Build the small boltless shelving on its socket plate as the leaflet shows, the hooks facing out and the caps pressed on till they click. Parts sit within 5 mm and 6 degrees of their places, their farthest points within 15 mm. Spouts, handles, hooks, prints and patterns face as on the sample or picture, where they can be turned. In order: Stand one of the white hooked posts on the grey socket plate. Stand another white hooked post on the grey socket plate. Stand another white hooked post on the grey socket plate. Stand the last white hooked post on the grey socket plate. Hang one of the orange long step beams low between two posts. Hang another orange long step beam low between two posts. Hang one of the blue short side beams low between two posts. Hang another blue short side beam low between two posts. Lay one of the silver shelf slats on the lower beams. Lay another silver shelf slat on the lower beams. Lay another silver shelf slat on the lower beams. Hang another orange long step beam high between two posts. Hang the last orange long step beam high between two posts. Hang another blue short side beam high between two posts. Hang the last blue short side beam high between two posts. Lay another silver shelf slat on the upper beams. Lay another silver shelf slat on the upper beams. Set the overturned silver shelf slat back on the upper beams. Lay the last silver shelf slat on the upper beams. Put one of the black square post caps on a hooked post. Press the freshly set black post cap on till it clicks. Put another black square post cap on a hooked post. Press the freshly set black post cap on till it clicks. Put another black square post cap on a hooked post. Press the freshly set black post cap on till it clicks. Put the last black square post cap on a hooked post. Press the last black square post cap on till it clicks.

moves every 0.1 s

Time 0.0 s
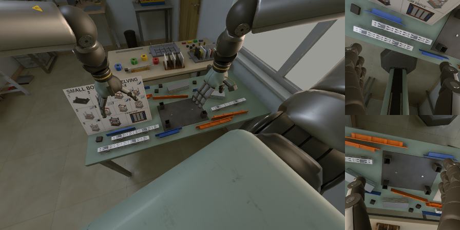C554 R543601350500600501414500448126t500425645i523574647m500574647r477574647e603503312 L439601336500600501586500552126t500576645i523426647m500426647r477426647e406510271 E469555

R500499498 L500499498
B502497494
B507488480
B513477462
B518469448
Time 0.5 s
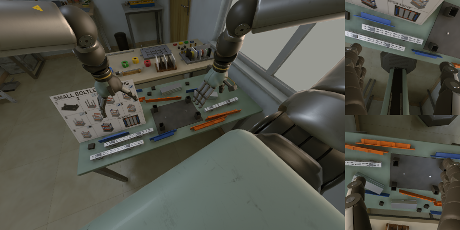C554 R543601350500600501414501448126t500425645i523574647m500574647r477574647e602503314 L440600337500600501586499552126t500576645i523426647m500426647r477426647e406510269 E469555

B520465442
B520466443
B516472452
B511481466
B504492486
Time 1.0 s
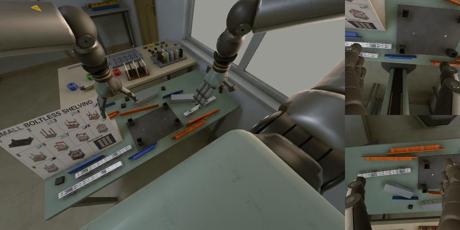C555 R542602348499600500414499449126t500425645i523574647m500574647r477574647e601503310 L439600335499600500586501552126t500576645i523426647m500426647r477426647e404510268 E469555

hold
hold
hold
hold
hold
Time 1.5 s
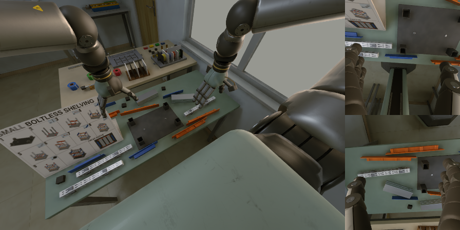C554 R543601350500600500414500448126t500425645i523574647m500574647r477574647e603503312 L440601336500600500586500552126t500576645i523426647m500426647r477426647e406510271 E469555

hold
hold
hold
L498499498
L500499499 E502500
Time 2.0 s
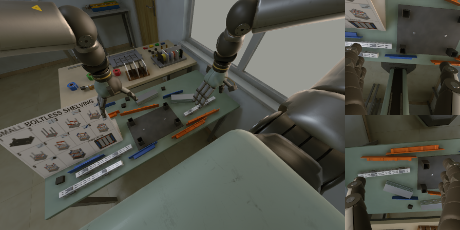C554 R543601349500600501414500448126t500425645i523574647m500574647r477574647e603503312 L439600336500600501586500552126t500576645i523426647m500426647r477426647e406510271 E469555

E519498
E549495
E580492
E599490
E598491
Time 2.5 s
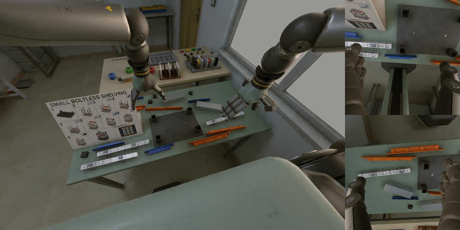C552 R579602328500600501402500480126t500425645i523574647m500574647r477574647e623504272 L477601349500600501598500520126t500576645i523426647m500426647r477426647e424511299 E488553

E576493
hold
hold
hold
hold
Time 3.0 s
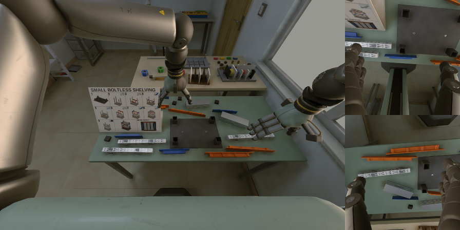C551 R597602309500600501400500500126t500425645i523574647m500574647r477574647e629504246 L502601351500600501600500500126t500576645i523426647m500426647r477426647e439511313 E500552

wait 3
Li500499500r500499500
Li500492496r500492496
Li500483492r500483492
Li500481489r500481489
hold
Li500491493r500491493
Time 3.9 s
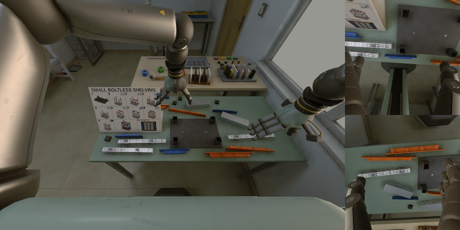C551 R597602309500600501400500500126t500425645i523574647m500574647r477574647e629504246 L502601351500600501600500500126t500576645i523408638m500426647r477408638e439511313 E500552

hold
hold
hold
R494499504 L494502497500498500500t500497500i500492493m500503500r500492493
R489498510 L487506494500495500500t500493500m500507500
